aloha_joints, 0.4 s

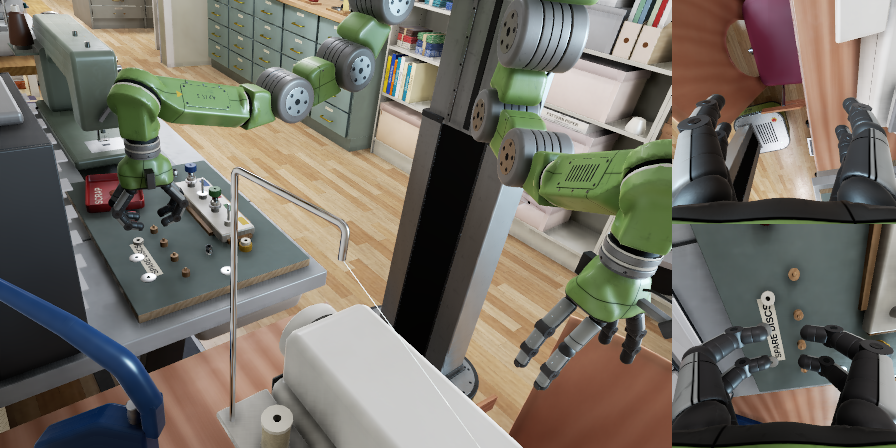R joints -3 30 31 42 133 130 -35, 632 -168 86, -2 0 -100, -99 16 1, 32, tips 19 -24 130, 18 24 130, -18 23 130, -18 -23 130. L joints 53 -17 91 42 112 157 -136, 333 527 181, 0 0 -100, 96 -28 0, 126, tips 18 74 147, 18 -74 147, -18 -74 147, -18 74 147. Torso joints 676. Base. Camera 904 659 625, -58 -63 -52, -78 61 12
[0.920, -0.295, 1.596, 0.729, 1.961, 2.738, -2.381, 1.00, 0.018, 0.074, 0.147, 0.018, -0.074, 0.147, -0.018, -0.074, 0.147, -0.018, 0.074, 0.147, -0.055, 0.524, 0.538, 0.733, 2.313, 2.276, -0.608, 0.25, 0.019, -0.024, 0.130, 0.018, 0.024, 0.130, -0.018, 0.023, 0.130, -0.018, -0.023, 0.130, 0.676, 0.000, 0.000, 0.000]

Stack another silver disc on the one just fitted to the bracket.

[0.922, -0.297, 1.598, 0.728, 1.961, 2.739, -2.383, 1.00, 0.018, 0.074, 0.147, 0.018, -0.074, 0.147, -0.018, -0.074, 0.147, -0.018, 0.074, 0.147, -0.089, 0.788, 0.243, 0.598, 2.482, 1.992, -0.353, 0.25, 0.019, -0.023, 0.130, 0.018, 0.024, 0.130, -0.018, 0.023, 0.130, -0.018, -0.024, 0.130, 0.676, 0.000, 0.000, 0.000]
